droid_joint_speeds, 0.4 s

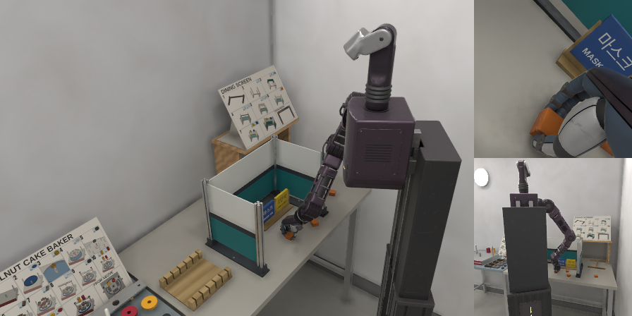R joints 10 43 -77 78 -21 -52 122, 306 -268 14, 0 0 -100, 88 -48 0, 25, tips 13 20 104, 17 57 105, 3 58 105, -10 52 102, -23 54 91. Torso joints 933. Base. Camera 200 1049 1157, 20 -85 -50, -98 -19 -7

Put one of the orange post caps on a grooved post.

[-0.01, 0.15, 0.03, 0.30, 0.09, -0.13, -0.09, 0.87, 0.000, 0.002, -0.002, 0.000, 0.000, 0.000, 0.000, 0.000, 0.000, 0.000, 0.000, 0.000, 0.000, 0.000, 0.000, 0.000, 0.000, 0.000, 0.000]
